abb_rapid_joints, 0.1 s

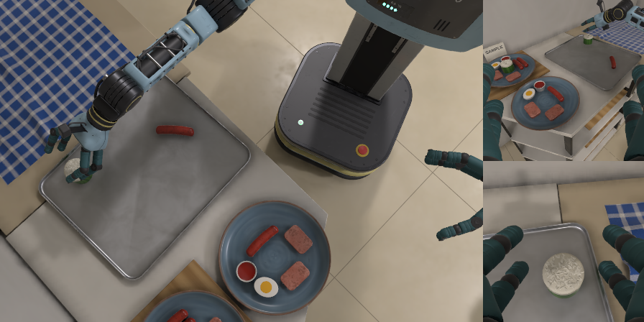R joints 27 32 5 74 12 -50 106, 657 -542 112, 76 -36 -55, -43 -90 0, 67, tips 19 -42 131, 19 41 131, -19 42 131, -19 -42 131. L joints 12 39 12 132 -86 71 -116, 445 153 338, 47 -85 -25, -88 -47 -5, 112, tips 19 66 131, 19 -66 131, -19 -66 131, -19 66 131. Torso joints 635. Base. Camera 697 -99 1104, -20 -9 -97, -43 90 0
T_ROB_R: MoveAbsJ [26.7,31.7,5.1,74.1,12.5,-49.7,106.3], vmax, fine, tool0;
T_ROB_R: g_MoveTo 66.6;
T_ROB_R: Set_thumb [18.6,-41.7,131.3];
T_ROB_R: Set_index [18.6,41.1,131.3];
T_ROB_R: Set_middle [-18.6,41.6,131.1];
T_ROB_R: Set_ring [-18.6,-41.8,131.2];
T_ROB_L: MoveAbsJ [12.1,39.1,12.3,131.7,-86.3,70.6,-116.3], vmax, fine, tool0;
T_ROB_L: g_MoveTo 111.7;
T_ROB_L: Set_thumb [18.6,66.1,131.0];
T_ROB_L: Set_index [18.6,-66.1,131.0];
T_ROB_L: Set_middle [-18.6,-66.1,131.0];
T_ROB_L: Set_ring [-18.6,66.1,131.0];
Set_torso [634.6];
Set_base [0.0,0.0,0.0];

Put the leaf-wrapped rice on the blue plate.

T_ROB_R: MoveAbsJ [26.7,31.7,5.1,74.2,12.4,-49.7,106.3], vmax, fine, tool0;
T_ROB_R: g_MoveTo 66.3;
T_ROB_R: Set_thumb [18.6,-41.9,131.2];
T_ROB_R: Set_index [18.6,41.0,131.3];
T_ROB_R: Set_middle [-18.6,42.2,130.4];
T_ROB_R: Set_ring [-18.6,-41.0,131.2];
Set_base [0.0,0.1,0.0];
